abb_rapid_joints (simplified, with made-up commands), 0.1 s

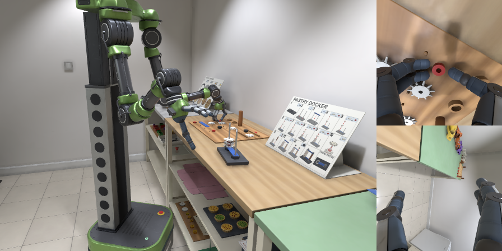R joints 35 9 121 0 -106 -1, 533 -537 227, 74 -50 -45, 37 -25 89, 126, tips 0 -75 146, 12 74 147, -12 74 147. L joints 26 6 96 -18 -67 -151, 496 461 8, -1 -1 -100, 60 80 -1, 29, tips 0 23 129, 12 -23 130, -12 -23 130. Torso joints 676. Base. Camera 691 -1395 482, -22 94 -26, 97 23 1
T_ROB_R: MoveAbsJ [35.2,8.8,120.7,0.2,-106.3,-0.7], v10, fine, tool0;
T_ROB_R: g_MoveTo 126.1;
T_ROB_R: Set_thumb [0.0,-74.9,145.6];
T_ROB_R: Set_index [11.5,73.7,146.7];
T_ROB_R: Set_middle [-11.5,73.7,146.7];
T_ROB_L: MoveAbsJ [26.5,5.7,96.3,-18.0,-67.0,-151.3], v10, fine, tool0;
T_ROB_L: g_MoveTo 29.0;
T_ROB_L: Set_thumb [0.0,23.2,128.7];
T_ROB_L: Set_index [11.5,-22.6,130.5];
T_ROB_L: Set_middle [-11.5,-23.2,130.4];
Set_torso [675.8];
Set_base [0.0,0.0,0.0];

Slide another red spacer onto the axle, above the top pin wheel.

T_ROB_R: Set_index [11.5,73.6,146.8];
T_ROB_R: Set_middle [-11.5,73.6,146.8];
T_ROB_L: MoveAbsJ [26.5,5.8,96.0,-17.9,-67.0,-151.3], v20, fine, tool0;
T_ROB_L: g_MoveTo 20.2;
T_ROB_L: Set_thumb [0.0,19.3,129.7];
T_ROB_L: Set_index [11.5,-17.6,130.5];
T_ROB_L: Set_middle [-11.5,-18.2,130.4];
Set_base [0.1,0.1,0.0];
